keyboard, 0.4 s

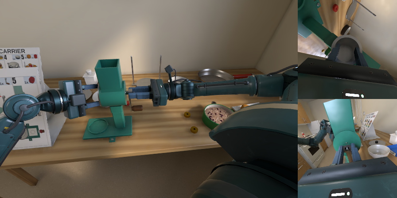R -62 284 386, -99 -2 -10, -10 -1 99, 23. L -167 280 373, 65 33 69, -5 -88 47, 45. Base. Head -36 39. Camera 467, 0 63 78, 100 0 0

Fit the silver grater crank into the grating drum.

R> a9 j2 x23 L> z3
